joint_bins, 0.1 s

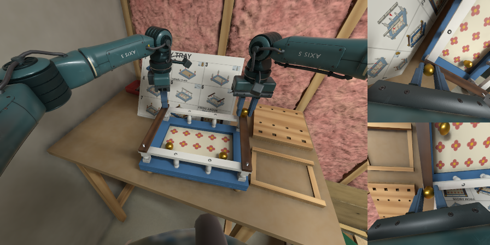R joints 105 22 -109 68 -72 82 40, 568 -137 149, 0 1 -100, -5 100 1, 25. L joints 92 20 -87 59 -90 94 -40, 594 142 149, 0 -1 -100, -98 -20 0, 25. Torso joints 386. Base. Head 7 41. Camera 113 11 482, 75 10 -66, 13 -99 0

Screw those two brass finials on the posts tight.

129 127 125 126 131 128 173 45 128 129 128 129 128 128 84 45 128 128 128 128 128 128
